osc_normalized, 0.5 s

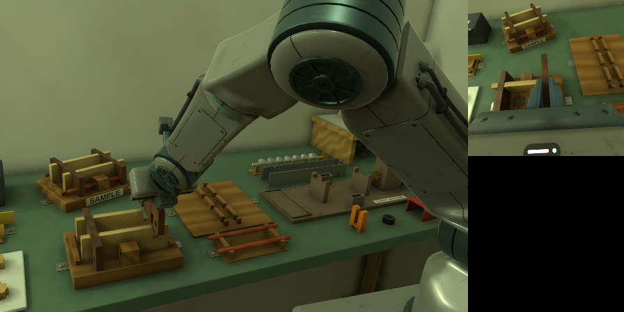R 479 377 988, 77 10 -63, 12 -99 -1, 11. Base. Camera -288 500 1377, 87 -33 -36, -32 -94 8

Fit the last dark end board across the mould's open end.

[0.000, -0.007, -0.272, 0.000, 0.000, 0.000, 1.00, 0.000, 0.000, 0.000]
